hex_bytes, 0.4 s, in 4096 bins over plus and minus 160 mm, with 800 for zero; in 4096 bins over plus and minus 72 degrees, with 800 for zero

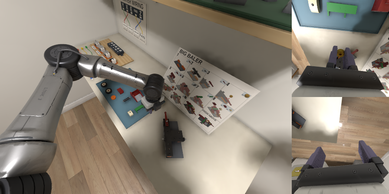R 351 285 -118, 0 100 0, 83 0 -55, 94. L 30 491 284, -1 100 0, 84 1 54, 19. Base. Head 34 54. Camera 603, 0 81 59, 100 0 0

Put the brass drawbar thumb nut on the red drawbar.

80080080080080080000049E9F08A28097F974FFF3800800800800800
